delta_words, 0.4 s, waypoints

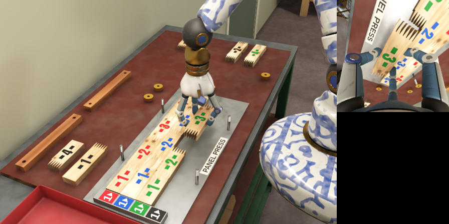R 59 636 863, 1 100 0, -90 1 44, 54, tips 0 -36 147, 30 17 146, -30 17 146. Base. Camera 722, -2 58 81, 100 3 0

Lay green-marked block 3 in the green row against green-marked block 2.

R left 1 down 46 near 5 tipaway 0 close 15t500507499i498495499m502495499 B500500500
